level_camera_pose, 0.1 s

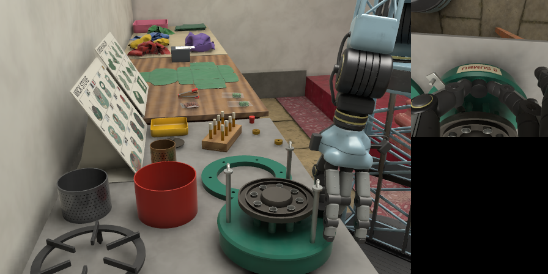R 237 459 709, -16 99 -2, 10 0 -100, 22, tips 0 -24 175, 30 96 176, 0 21 178, -30 95 176. Base. Camera 540, -1 39 92, 100 3 0
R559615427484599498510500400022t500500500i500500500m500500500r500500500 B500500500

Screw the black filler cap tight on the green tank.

R559615427484599498511499401007t500519493i500498501m500473488
